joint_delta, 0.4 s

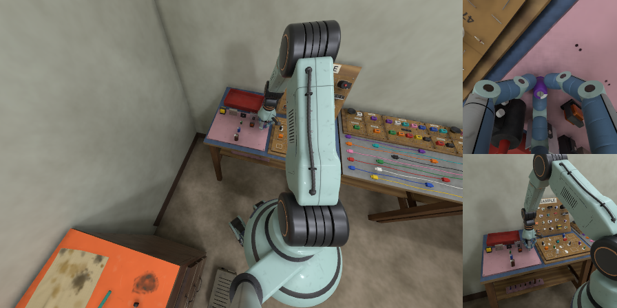R joints 32 45 96 9 32 -97, 423 -290 16, 0 0 -100, 53 85 0, 12, tips 0 -13 146, 12 7 146, -12 7 146. Torso joints 268. Base. Head -32 61. Camera 29 175 728, 41 -26 -87, -53 -85 0

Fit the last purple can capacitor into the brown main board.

R514456515497530496488t500506498i492496496m507496496 E500499
